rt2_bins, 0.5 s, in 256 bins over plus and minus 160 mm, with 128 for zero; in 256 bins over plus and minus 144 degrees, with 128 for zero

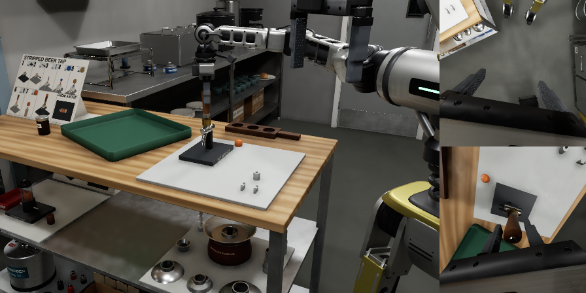R 247 -707 1067, 0 0 -100, 40 92 0, 45. L 404 8 1301, 0 0 -100, 0 100 0, 110. Base. Camera 811 452 1406, -43 -82 -37, -88 47 0

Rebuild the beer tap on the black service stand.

0 128 128 128 128 128 147 150 128 128 128 128 128 128 0 128 128 128
